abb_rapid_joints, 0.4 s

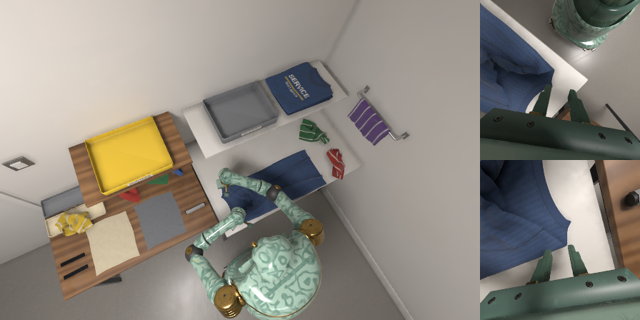R joints 66 9 -49 70 93 -131 -70, 578 -92 827, 0 0 -100, 34 94 0, 32. L joints 65 10 -75 111 112 -139 -19, 363 -12 840, 0 0 -100, -28 96 0, 33. Torso joints 268. Base. Camera 216 199 2344, 28 -29 -92, -59 -81 7
T_ROB_R: MoveAbsJ [65.9,9.0,-49.4,70.1,92.7,-131.2,-70.3], vmax, fine, tool0;
T_ROB_R: g_MoveTo 31.5;
T_ROB_L: MoveAbsJ [65.3,9.8,-75.0,111.2,112.1,-138.8,-19.0], vmax, fine, tool0;
T_ROB_L: g_MoveTo 32.8;
Set_torso [267.5];
Set_base [0.0,0.0,0.0];

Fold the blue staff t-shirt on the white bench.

T_ROB_R: MoveAbsJ [66.5,7.3,-49.3,67.2,91.1,-129.8,-78.8], vmax, fine, tool0;
T_ROB_L: MoveAbsJ [62.9,6.4,-74.6,107.7,109.3,-139.7,-35.7], vmax, fine, tool0;
